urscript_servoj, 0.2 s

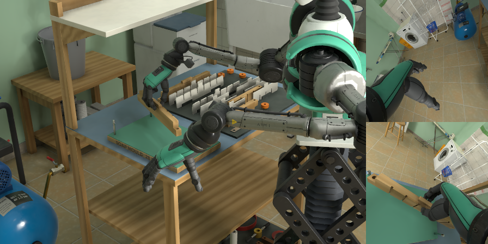R joints 31 27 -18 90 47 -75 -21, 554 -193 951, 1 -1 -100, 78 63 0, 15, tips 15 32 124, 24 61 126, 6 62 126, -10 42 56, -22 41 51. L joints 88 119 -90 129 82 -50 13, 336 449 1069, 0 0 -100, -100 0 0, 96, tips 15 12 123, 21 -106 124, 4 -106 125, -13 -107 122, -28 -104 102. Torso joints 352. Base. Camera 46 1548 1833, 21 -86 -47, -98 -22 -3
servoj([0.5433, 0.4738, -0.3197, 1.5716, 0.8203, -1.3102, -0.3693]) # right
rq_move(216) # right
set_thumb([0.015, 0.032, 0.124]) # right
set_index([0.024, 0.061, 0.126]) # right
set_middle([0.006, 0.062, 0.126]) # right
set_ring([-0.010, 0.042, 0.056]) # right
set_little([-0.022, 0.041, 0.051]) # right
servoj([1.5394, 2.0805, -1.5632, 2.2505, 1.4309, -0.8753, 0.2227]) # left
rq_move(0) # left
set_thumb([0.015, 0.012, 0.123]) # left
set_index([0.021, -0.106, 0.124]) # left
set_middle([0.004, -0.106, 0.125]) # left
set_ring([-0.013, -0.107, 0.122]) # left
set_little([-0.028, -0.104, 0.102]) # left
set_torso([0.352])
set_base([0.000, 0.000, 0.0000])

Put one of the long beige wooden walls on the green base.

servoj([0.6619, 0.3785, -0.4087, 1.4213, 0.8705, -1.3066, -0.5177]) # right
rq_move(254) # right
set_thumb([0.016, 0.050, 0.118]) # right
set_index([0.022, 0.052, 0.122]) # right
set_middle([0.006, 0.052, 0.122]) # right
set_ring([-0.011, 0.042, 0.056]) # right
set_little([-0.021, 0.041, 0.051]) # right
servoj([1.5396, 2.0811, -1.5638, 2.2499, 1.4325, -0.8745, 0.2210]) # left
set_base([0.000, 0.000, 0.0001])
